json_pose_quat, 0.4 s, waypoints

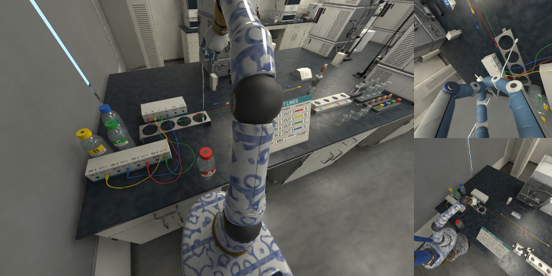R 633 -124 494, 60 -1 -80, -39 87 -31, 0, tips 0 -2 138, 10 3 144, -10 3 143. Base. Camera 13 124 717, 62 -23 -75, -35 -94 0
{"arm": {"position": [0.633, -0.124, 0.494], "rotation": [0.307, -0.243, 0.916, -0.086], "gripper": 0.000, "thumb": [0.000, -0.002, 0.138], "index": [0.010, 0.003, 0.144], "middle": [-0.010, 0.003, 0.143]}, "base": [0.000, 0.000, 0.000]}

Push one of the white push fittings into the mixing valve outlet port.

{"arm": {"position": [0.629, -0.124, 0.491], "rotation": [0.283, -0.428, 0.846, -0.148], "gripper": 0.023, "thumb": [0.000, 0.012, 0.129], "index": [-0.021, -0.012, 0.116], "middle": [0.021, -0.012, 0.116]}}
